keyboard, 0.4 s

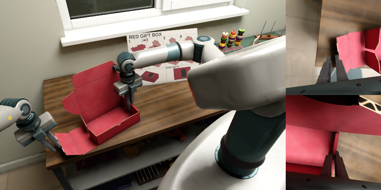R -68 704 701, 1 100 0, 79 0 62, 8. L -362 702 467, 16 98 12, 77 -20 61, 14. Base. Camera 751, 0 67 74, 100 0 0

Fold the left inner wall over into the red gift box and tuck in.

R> x8 L> d16 f14 w12 k1 j1
